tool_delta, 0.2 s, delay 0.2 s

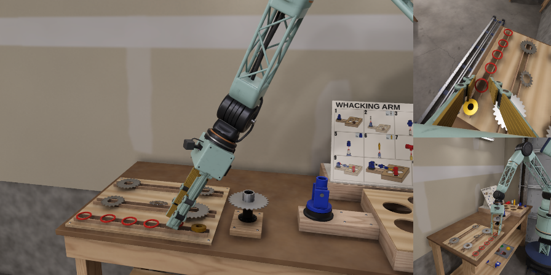R -84 468 843, -50 86 -7, -14 0 99, 42. Base. Camera 519, 0 27 96, 100 -1 0

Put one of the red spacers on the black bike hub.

R502503427496499507490 B500500500
